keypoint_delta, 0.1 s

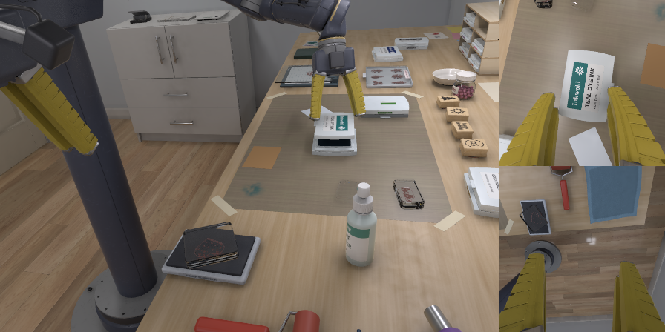R -235 183 307, 0 100 0, -42 0 -91, 110. L 171 390 850, 1 91 -42, -100 -1 -3, 84. Camera 447, -5 51 86, 99 10 0

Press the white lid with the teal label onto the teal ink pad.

R500500500 L500514500511501500489501500
